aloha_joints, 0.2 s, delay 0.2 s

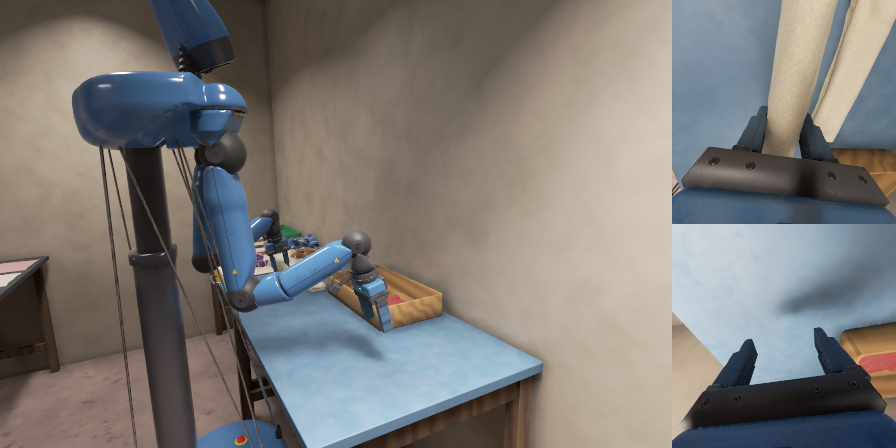R joints 25 -2 121 6 -107 -26, 426 -350 111, 24 0 -97, -6 100 -1, 80. L joints 28 -15 132 5 -108 -114, 327 330 93, 16 0 -99, 99 5 16, 45. Torso joints 682. Base. Camera -11 -1195 541, 36 92 -17, 93 -37 -4
[0.496, -0.269, 2.298, 0.080, -1.887, -1.987, 0.48, 0.434, -0.028, 2.119, 0.110, -1.866, -0.447, 0.85, 0.682, 0.000, 0.000, 0.000]

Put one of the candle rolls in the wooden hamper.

[0.309, -0.284, 2.341, 0.057, -1.878, -1.809, 0.45, 0.435, -0.028, 2.118, 0.110, -1.866, -0.448, 0.85, 0.682, 0.000, 0.000, 0.000]
